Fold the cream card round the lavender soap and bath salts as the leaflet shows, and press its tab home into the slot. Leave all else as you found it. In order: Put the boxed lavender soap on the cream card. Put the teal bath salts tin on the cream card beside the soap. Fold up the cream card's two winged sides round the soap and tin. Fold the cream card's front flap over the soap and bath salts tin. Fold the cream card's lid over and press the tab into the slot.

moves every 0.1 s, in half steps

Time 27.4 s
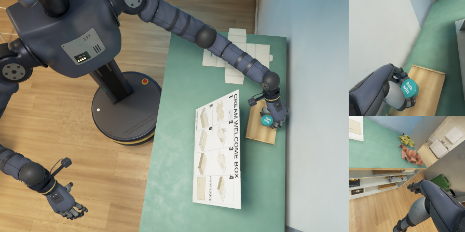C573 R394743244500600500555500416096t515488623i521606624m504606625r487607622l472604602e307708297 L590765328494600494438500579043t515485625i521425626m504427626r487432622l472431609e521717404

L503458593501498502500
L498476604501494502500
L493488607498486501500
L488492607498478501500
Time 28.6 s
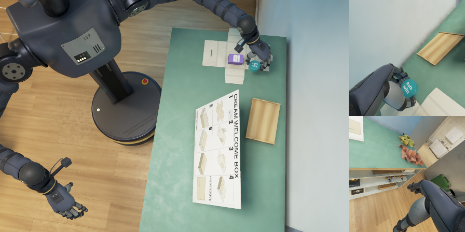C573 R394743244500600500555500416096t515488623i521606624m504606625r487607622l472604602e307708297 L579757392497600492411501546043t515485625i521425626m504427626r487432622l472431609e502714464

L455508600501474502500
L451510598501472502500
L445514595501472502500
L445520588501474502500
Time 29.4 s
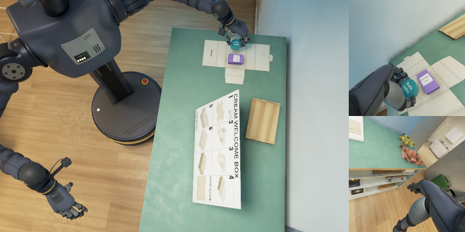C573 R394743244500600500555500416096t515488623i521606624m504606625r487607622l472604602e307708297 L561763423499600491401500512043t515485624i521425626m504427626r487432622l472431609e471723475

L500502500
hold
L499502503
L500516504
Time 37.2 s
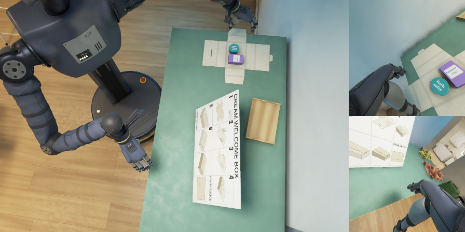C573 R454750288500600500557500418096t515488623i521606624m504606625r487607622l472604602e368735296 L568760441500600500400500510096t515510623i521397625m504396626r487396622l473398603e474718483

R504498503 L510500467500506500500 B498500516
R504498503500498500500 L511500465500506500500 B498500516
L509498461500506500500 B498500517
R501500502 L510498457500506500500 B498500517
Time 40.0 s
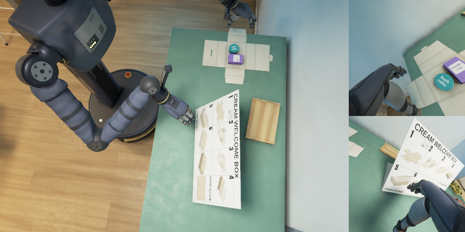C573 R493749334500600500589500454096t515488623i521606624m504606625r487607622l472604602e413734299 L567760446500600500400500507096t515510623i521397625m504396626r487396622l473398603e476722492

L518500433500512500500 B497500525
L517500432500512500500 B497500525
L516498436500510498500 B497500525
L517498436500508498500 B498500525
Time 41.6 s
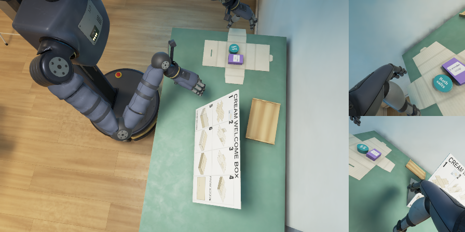C573 R504749364500600500598500478096t515488623i521606624m504606625r487607622l472604602e435734310 L568760444500600500400500508096t515510623i521397625m504396626r487396622l473398603e472724482

L512500451500508500500 B498500518
R499498498500502500500 L512498453500508498500 B498500517
R499500498 L511500458501508498500 B498500515
R499500496 L512500458500506500500 B499500514
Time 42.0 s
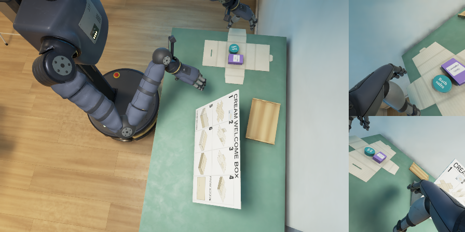C573 R505749369500600500598500482096t515488623i521606624m504606625r487607622l472604602e439734312 L568760444500600500400500509096t515510623i521397625m504396626r487396622l473398603e471723479

R499500496 L510500457498506499500 B499500513
R499500496 L512498462498506499500 B499500513
L509500465500506500500 B499500512
R499498497500502500500 L508498469500504500500 B499500511
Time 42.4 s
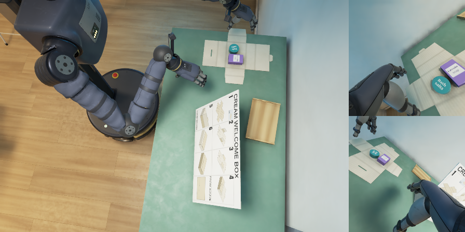C573 R505749373500600500599500486096t515488623i521606624m504606625r487607622l472604602e441734314 L568760442500600500400500510096t515510623i521397625m504396626r487396622l473398603e471721477

R499500496 L506500468500504500500 B499500510
R499500496 L506500470500504500500 B499500509
R499500496 L507500473500504500500 B499500508
R498500495 L506498477500504500500 B499500507
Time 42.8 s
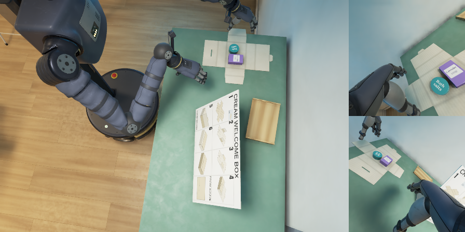C573 R506749376500600500599500488096t515488623i521606624m504606625r487607622l472604602e443734315 L568760441500600500401500510096t515510623i521397625m504396626r487396622l473398603e471720475

R498500495500502500500 L505498481500504500500 B499500506
L503500480 B499500505
R499500497 L504500484501502498500 B500500504
R500500496 L502500488
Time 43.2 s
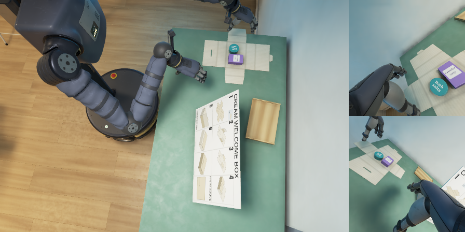C573 R505749377500600500599500489096t515488623i521606624m504606625r487607622l472604602e444734316 L568760440500600500401500511096t515510623i521397625m504396626r487396622l473398603e471719474

R500500494 L502500488500502500500 B500500501
R498500495500502500500 L502500490
L500498494500502500500
R499498497 L501498496
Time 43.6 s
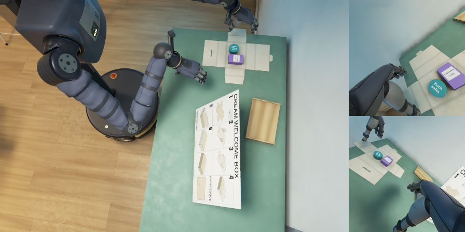C573 R505750376500600500599500488096t515488623i521606624m504606625r487607622l472604602e443734315 L569760439500600500401500512096t515510623i521397625m504396626r487396622l473398603e471719473

L501500498
R500500500
hold
hold
L500500500
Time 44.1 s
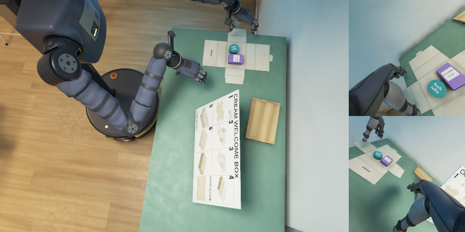C573 R505749376500600500599500488096t515488623i521606624m504606625r487607622l472604602e443734315 L569760438500600500401500512096t515510623i521397625m504396626r487396622l473398603e471719472

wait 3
Lm500501500
Lt500501500i499499500m499515499r500507500l500501501
Li497498499m500544485r500534495l501520506
Lt500502500i495498499m501555461r502560469l505550497
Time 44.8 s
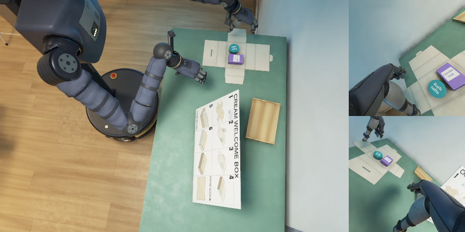C573 R505749376500600500599500488096t515488623i521606624m504606625r487607622l472604602e443734315 L569760438500600500401500512090t515511623i520395624m504416623r487409622l473403606e471719472

Lm502540454r503552451l507560470
Lm502516466r502526453l504539453
Ll501513463
Lm500501495r500500491l500500482
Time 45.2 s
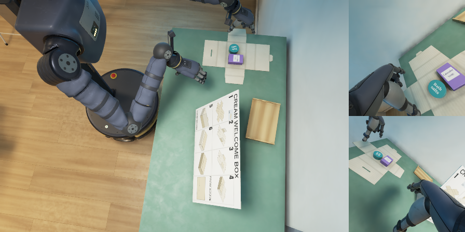C573 R505749376500600500599500488096t515488623i521606624m504606625r487607622l472604602e443734315 L569760438500600500401500512072t515512623i516394624m506456576r490460570l478462566e471719472

Lm500500498
Rm500499500 Lr500500498l500499497
Ri498500500m500485500r500492501l500499501 Ll501499499
Ri496500500m500453485r500462496l502480507
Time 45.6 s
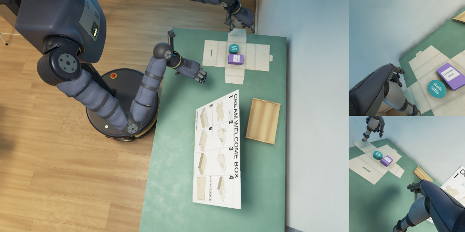C573 R505749376500600500599500488096t515488623i521606624m504602625r488605622l472604602e443734315 L569760438500600500401500512072t515512623i516394624m506456574r490460566l478461560e471719472

Ri495500500m501445465r502437471l505448498
Rm502459453r502447450l507438471
Ri498500500m502483464r502474452l505459452
Rm501495483r501496473l502486462
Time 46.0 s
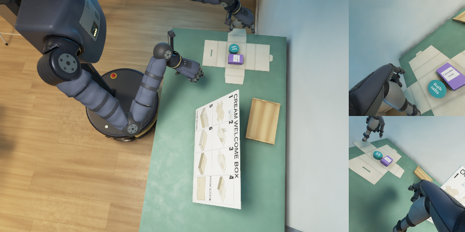C573 R505749376500600500599500488072t515488623i516604624m505546584r489541583l478543589e443734315 L569760438500600500401500512072t515512623i516394624m506456574r490460566l479461560e471719472

Rl500500483
hold
R511504500t500508501i500492501m500500499r500500499l501501498 L500502504t499487502i499508502
R530510499t500512501i500489501r500500499 L499504513t500484500i500512502
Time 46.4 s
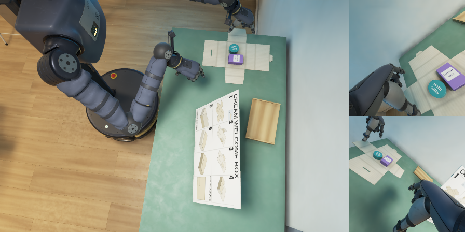C573 R506750376500600500599500488069t515490624i515603624m506544575r490540567l479538561e443734315 L569760438500600500401500512068t515509624i515396624m506456574r490460566l479461560e471719472

R553516497t500513501i500487501 L500506522t500486498i500511501
R572520498t500511497i500487491l500500499 L502508529t500491493i500512495
R581524497t500511491i500486486 L502508533t501489487i500511490
R583524496t501513483i501489484 L500510534t501490485i501513483
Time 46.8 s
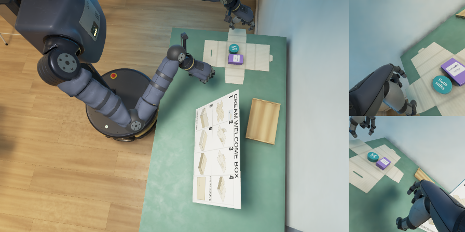C573 R517753375499600500599501488045t515505623i516585621m506544574r490540566l479539560e448732318 L569761443500600500401500512044t515493620i515412623m506456574r490460566l479461560e470719475

R583524496i500497492 L500508534t500495491i501507488
R583524496t500504492i500498496 L500508532t499497495i500503493
R583526496t499501500i500499500e533478526 L500508532t499498499i499500500
R583524496t499506500i501493497m500500498r500500498l500500498e536474529 L500510534t500492498i500506499m500500498r500499498l500500498
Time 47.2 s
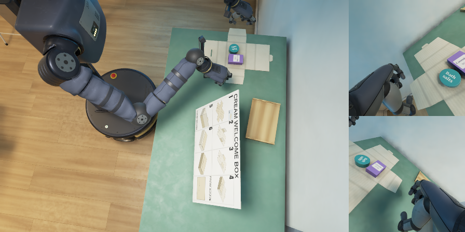C573 R537760374499600500599501488031t516515608i516578608m506544574r490540566l479539560e455728324 L569763451500600500401500512030t516484608i516422609m506456574r490460566l479461560e469720478

R583524496t500502499i500499499m500499500r500500499l501500500e536474535 L502510535t500498500i500502499m500500499r500500499l500500499
R582524497t501507497i501494498m500500498r500500498l500500499e537472542 L502510533t501494498i501507496m500500498r500500498l500500498
R574522498t500498499i499503501m500500501r500500501l500500501e534472541 L501508530t500504500i500497500m500500501r500500501l500500501
R556516498 L500506522
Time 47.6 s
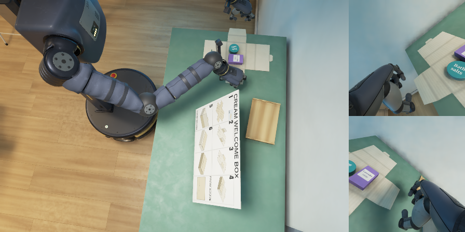C573 R554765374499600500599501488023t516521607i517573607m506543573r490540565l479539559e463722333 L570766458500600500401500512022t516479606i517427607m506456573r490460565l478461558e468719481

R533508498 L499502513i499496501
R513502499t500498500
hold
hold
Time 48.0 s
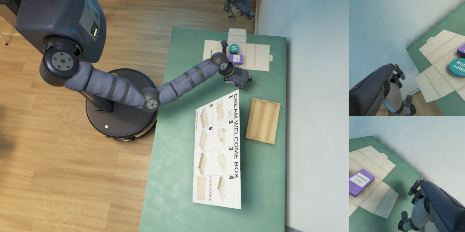C573 R559766373499600500599501488029t516517607i516577608m506543574r490540566l478539559e465720335 L570766460500600500401500512029t516484607i516423608m506456574r490460566l478461560e468719482

hold
R500524500 L500524500
R500548500 L500548500
R498562499 L498562499
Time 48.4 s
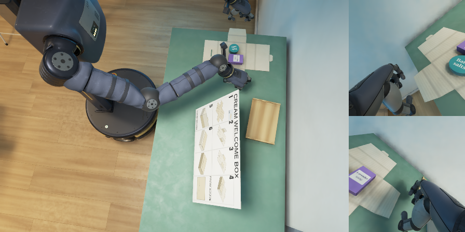C573 R559771373499600500599501488029t516517607i516577608m506543574r490540566l478539559e464721336 L570771460500600500401500512029t516484607i516423608m506456574r490460566l478461560e468720481

R500558500 L501558498
R500544500 L498542499
R500524500 L498520499
R498514499 L500510500
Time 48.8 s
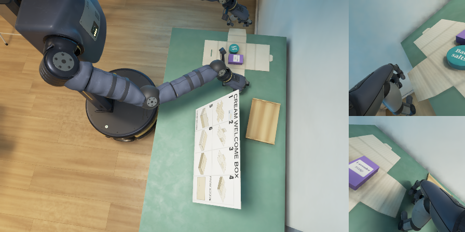C573 R559780373499600500599501488029t516517607i516577608m506543574r490540566l478539559e463723339 L570780459500600500401500512029t516484607i516423608m506456574r490460566l478461560e468721478

R498512499 L500508500
R500508500 L500504500
hold
hold
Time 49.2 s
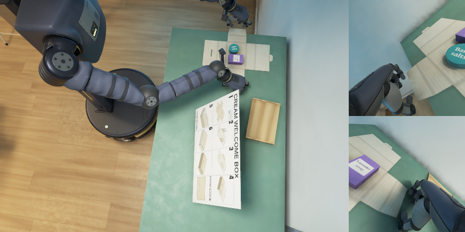C573 R559781373500600500599500488029t516516607i516577607m506543574r490540566l478539559e463723340 L569781459500600500401500512029t516484607i516423608m506456574r490460566l478461560e468721477

hold
Ri500501500
hold
R500504506 L500502494
R502502511 L499502487
R502502516 L498500482
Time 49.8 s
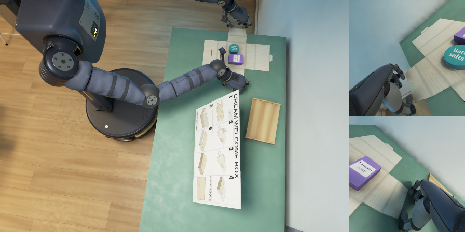C573 R559781375500600500599500488029t515517607i516577607m506543574r490540566l478539559e463723341 L569781458500600500401500512029t516484607i516423608m506456574r490460566l478461560e468722477

R501502513t501500500 L499500485
R498502510
Ri500500501 L500500494t502500500
Rt503500500
R500502506500500500500t504499500 Lt503499499
Lt504499499
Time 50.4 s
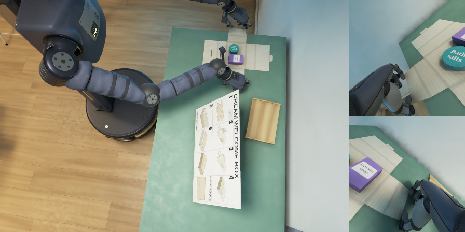C573 R559781376500600500599500488029t514517607i516577607m506543574r490540566l478539559e464723342 L569781457500600500401500512029t514483607i516423607m506456574r490460566l478461560e468722477

R500502506502500501500
R498500506504500500500t505500500 L500500494496500500500t505500499
R498500506509500499500t505500499 L500498494491500501500
R498498506511500500500 L500496494489500502500t505501500
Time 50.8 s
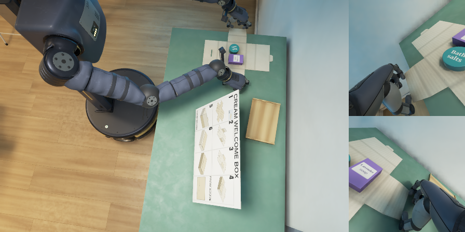C573 R559781376501600503599500488028t514517607i516578608m506543574r490540566l478539559e463723340 L569781457500600496401500512028t514482606i516423607m506456574r490460566l478461560e468722477

R500496504513500499500t506499499 L500496494487500501500t506501500
R500494506516500498500 L500494494484500502500
R497492507518502498500 L500494494484500502500t506501500
R491494507 L499494491489502502500
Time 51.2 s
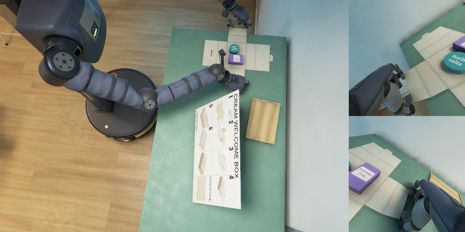C573 R559780376502599514599500487028t515518606i516578608m506543574r490540566l478539559e461725337 L569780457498599487401500513028t515483607i516423607m506456574r490460566l478461560e468722478

R482496508504504500500t506498499 L495498490496504500500t507502500
R469498509502508501500i500499500 L490500488498508499500i500499500
R458498509502512501500e474524479 L486500486500510500500
R443498508502516501500 L483500483500514500500
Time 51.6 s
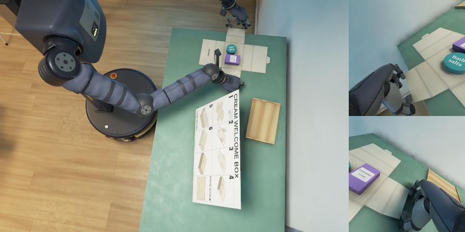C573 R552780375503599514598500481028t515518606i516577608m506543574r490540566l478539559e457729333 L567780456498599486402500519029t515483607i516422607m506456574r490460566l478461560e467722479

R430498509500518500500t506497500 L480500479500518500500t507502500
R419498510500520500500t507497500 L474502477497520501500i500501500
R411498513502524501500 L471500476497522501500
R406498515502526501500i500501499 L468500473499524502500t508501499
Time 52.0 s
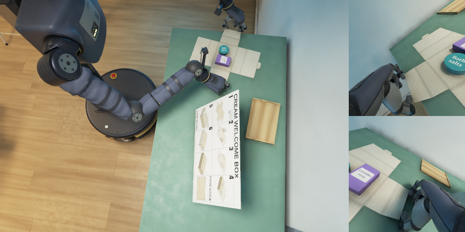C573 R537780376505599514595500468028t515517607i516577608m506543574r490540566l478539559e446738328 L563780454495599486405500532029t515484607i516423607m506456574r490460566l478461560e465724481

R402498514500526500500e445534494 L467502470500524500500
R402500516500526500500 L465504467498526499500
R404500516500526500500 L464502465497526501500
R407498520500526500500 L464502465499524502500
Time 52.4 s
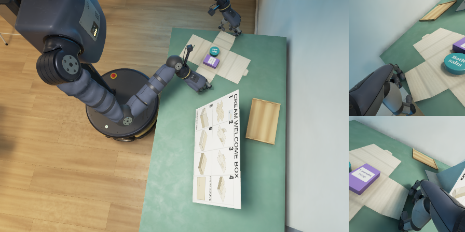C573 R514780377508599512586499450029t515517607i516578607m506543574r490540566l478539559e433745327 L556779448493599488414500551028t516483607i516423607m506456574r490460566l478461560e462726483

R413498520502526501500 L464502467499524502500
R422498519502524501500e461520517 L465504467499522502500t508503499
R431498518499520502500 L467504468499518502500
R444498517499518502500 L472504472499516502500
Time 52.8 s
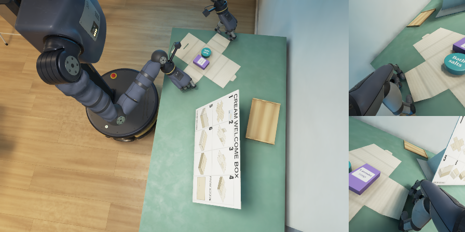C573 R498780380509599511578500437029t515517607i516578607m506543574r490540566l478539559e424749329 L550779443491599489423500564028t516483607i516423607m506456574r490460566l478461560e460728484

R456498515500514500500 L475504475497512501500
R470498512500510500500 L480504479497508501500
R481498510500508500500 L485504483499506502500t508504499
R493498508 L490504488
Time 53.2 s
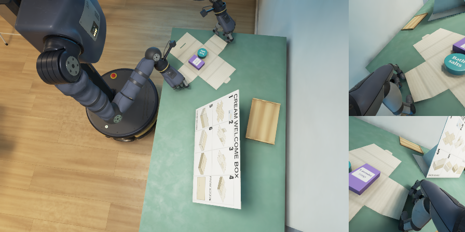C573 R491780381510599510574500432029t515517607i516578607m506543574r490540566l478539559e419751331 L547779441490599489427500569029t516483607i516423607m506456574r490460566l478461560e460728484

hold
Lt508503499
Rt506498499
R504496506503502499500 Lt507503499
R504494506506502496500 L495502492497500503500
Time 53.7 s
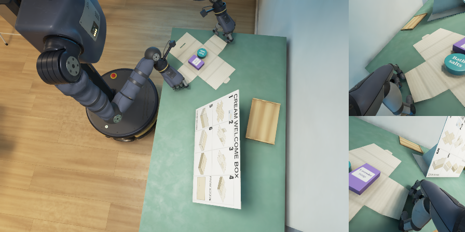C573 R491780381510599511573500432029t515517607i516578607m506543574r490540566l478539559e418751332 L547779441490599489427500569029t516483607i516423607m506456574r490460566l478461560e460728484

R506492507507502492500 L495498490493500508500
R505490508510502491500 L495494490490500509500
R505486508510502491500i500499501 L494492489490498509500
R509484510510502491500 L492492488490498509500
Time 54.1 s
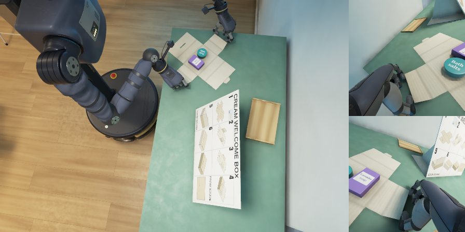C573 R492778382515597516573500432029t515517607i516578607m506543574r490540566l478539559e416752330 L547777440485598484428500569029t516484607i516423607m506456574r490460566l478461560e461727483

R510484512507502492500t507497500 L491490486490500509500t506502499
R514484514 L487490484
R512488513 L489494485
R497498497499500502500e503498493 L504506501502500501500
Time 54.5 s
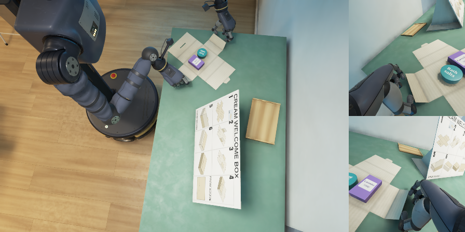C573 R493774383519596520573500432028t515517607i516577608m506543574r490540566l478539559e417751331 L545774439481596480428500569029t518484607i516423607m506456574r490460566l478461560e462727483

R483514483 L519518518503500499500t502502499
R484530481501500498500 L519530518497500501500
R491534490505500493500t496501500 L509534510492500503500t496500500
R495524496505500493500t495502500 L501524503494500504500t495499500
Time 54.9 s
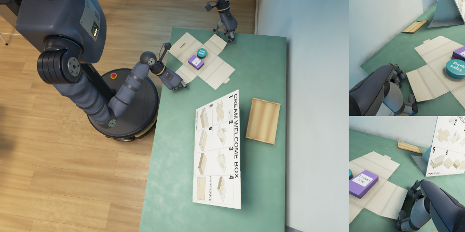C573 R491779381520596521573500432030t521515607i516577608m506543574r490540566l478539559e413751326 L548779441480595478428500570030t520484607i516423607m506456574r490460566l478461560e465725480

hold
Rt497501500
Rt499500500
L498498499
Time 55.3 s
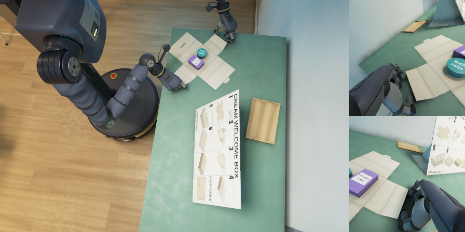C573 R491780381521595522573499432029t516517607i516577608m506543574r490540566l478539559e411751326 L548780441479595478428500570029t516484607i516423607m506456574r490460566l478461560e465724479

R501498503503502497500 L497492497
R502496505506504496500 L494486493500498500500
R502498507505502498500 L493488491
R503498508 L492496493
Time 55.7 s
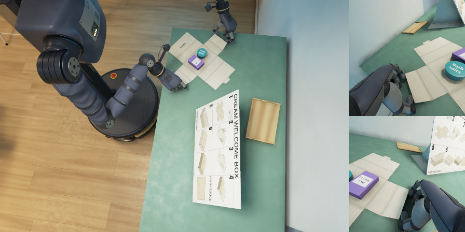C573 R491780382523594525572500431029t516516607i516577608m506543574r490540566l478539559e411752326 L547778440479595477428500569029t516484607i516423607m506456574r490460566l478461560e464725481

R504498506503500499500 L495500496
R504496506503500497500t501500500 L495500496
R504492506504500495500 L495498496
R506490507 L496496494t502500500
